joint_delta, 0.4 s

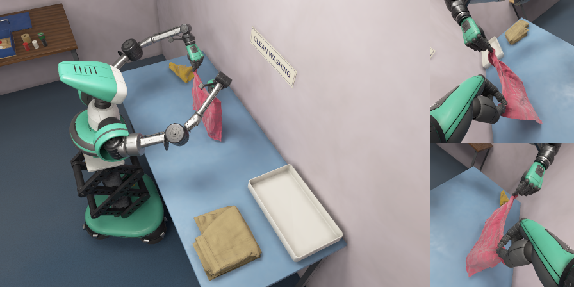R joints 111 26 -65 52 111 -98 -49, 591 -124 1150, 0 0 -100, 8 100 0, 0, tips 14 43 122, 17 55 124, 6 45 62, -10 43 56, -22 42 51. L joints 121 29 -88 53 129 -90 -53, 592 129 1149, 0 0 -100, -10 100 0, 0, tips 10 -45 121, 17 -52 124, 6 -45 63, -10 -43 56, -22 -41 51. Torso joints 206. Base. Camera 50 -1274 2320, 28 57 -77, 91 -42 2

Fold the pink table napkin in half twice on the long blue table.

R540463508431494465491500t505527485i506471484m500500500r500500500l500500500 L524462516429496455496500t509474486i506527484m500500500r500500500l500500500 B500500500
